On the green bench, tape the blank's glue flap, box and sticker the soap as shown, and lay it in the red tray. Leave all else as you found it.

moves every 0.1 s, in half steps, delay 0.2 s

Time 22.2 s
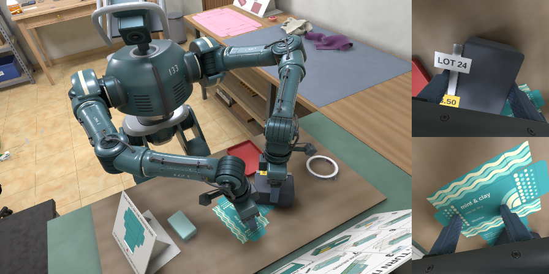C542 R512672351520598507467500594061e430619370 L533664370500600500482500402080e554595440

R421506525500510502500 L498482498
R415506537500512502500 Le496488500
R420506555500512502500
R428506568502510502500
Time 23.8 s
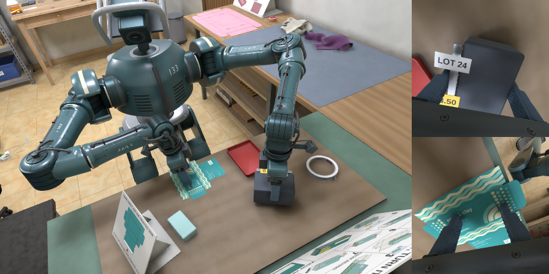C542 R469672393521598503485500599060e390617359 L533662369500600500482500402080e553594441

hold
hold
L498490500
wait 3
R487504520 L500494502
R479504533 L500498502
R483504527 L498500502
L498502500
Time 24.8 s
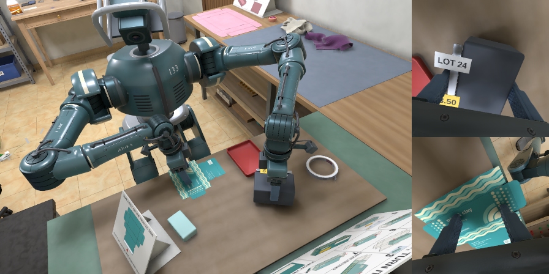C542 R468672394521598503485500599060e390617359 L533663369500600500482500402080e553594441

L500502500
L500500500
hold
L498492500
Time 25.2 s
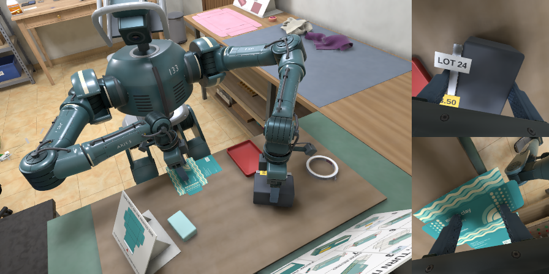C542 R466672398521598502485501599061e389617359 L533665369500600500482500402080e553595440

hold
hold
L498496500
L498500500
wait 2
L500492500
hold
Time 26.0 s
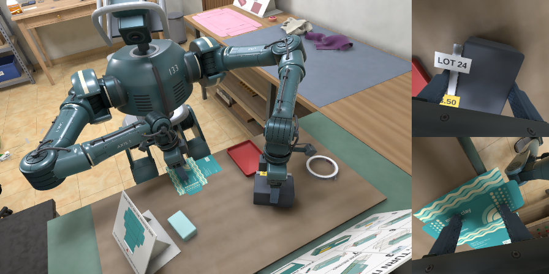C542 R466672398521598502485501599061e390617359 L533665369500600500482500402080e553595440

hold
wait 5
R500482500 L500500500500500500517
R506462496502506500500
R529456479498526498500
